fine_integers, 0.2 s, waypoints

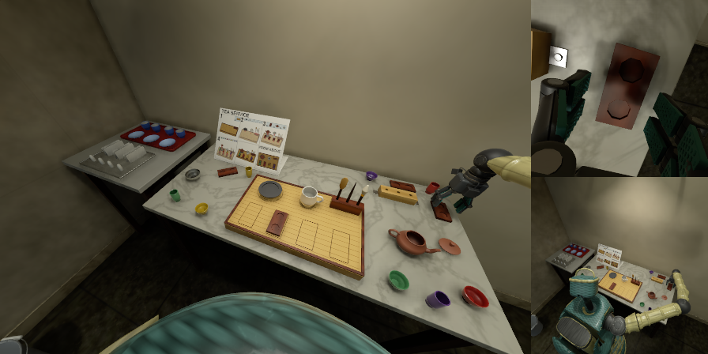R 875 -510 55, 0 0 -100, -4 -100 0, 72. Base. Camera 128 30 654, 69 28 -67, 38 -93 0
87463,-50956,5494,-31380,551,66,7179,0,0,0

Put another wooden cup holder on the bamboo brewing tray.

87555,-50998,5254,-31393,550,32,7177,-1,1,3
